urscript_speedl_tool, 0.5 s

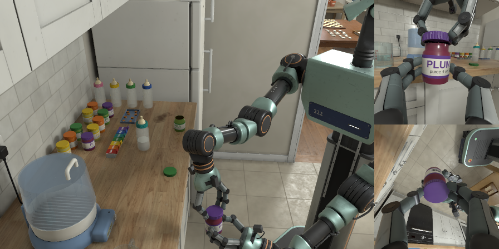R 79 733 723, 20 97 -13, 76 -7 64, 44, tips 0 -33 145, 12 27 146, -12 30 146. L 88 793 716, -90 -26 36, 36 2 93, 47, tips 0 31 145, 12 -33 146, -12 -33 146. Camera 1753, 0 51 86, 100 0 0

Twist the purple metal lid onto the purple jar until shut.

speedl(in_tool([-0.005, 0.001, 0.007, 0.11, 0.26, 0.00]), a=5) # right
rq_move(196) # right
set_thumb([0.000, 0.000, 0.000]) # right
set_index([0.000, 0.000, 0.000]) # right
set_middle([0.000, 0.000, 0.000]) # right
speedl(in_tool([-0.001, 0.000, 0.000, 0.00, 0.00, 0.00]), a=5) # left
rq_move(191) # left
set_thumb([0.000, 0.000, 0.000]) # left
set_index([0.000, 0.000, 0.000]) # left
set_middle([0.000, 0.000, 0.000]) # left
